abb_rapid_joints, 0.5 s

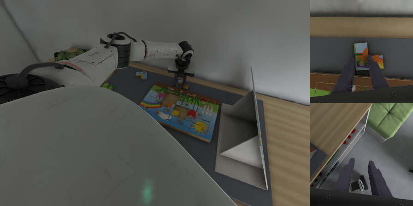R joints 102 63 -74 132 -82 108 98, 360 -271 305, 22 -12 -97, -49 -87 0, 34. L joints 71 50 -86 55 -111 61 52, 613 525 37, 27 24 -93, 66 -75 0, 31. Torso joints 382. Base. Head 55 47. Camera 116 65 571, 39 56 -73, 82 -57 0
T_ROB_R: MoveAbsJ [102.3,63.0,-73.8,132.0,-81.8,108.3,98.1], vmax, fine, tool0;
T_ROB_R: g_MoveTo 34.0;
T_ROB_L: MoveAbsJ [71.3,50.2,-86.1,54.7,-111.2,60.7,52.4], vmax, fine, tool0;
T_ROB_L: g_MoveTo 30.9;
Set_torso [382.2];
Set_base [0.0,0.0,0.0];
Set_head [55.0,46.9];

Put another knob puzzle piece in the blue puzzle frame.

T_ROB_L: MoveAbsJ [71.2,49.9,-85.9,54.1,-110.6,60.8,51.8], vmax, fine, tool0;
T_ROB_L: g_MoveTo 0.0;
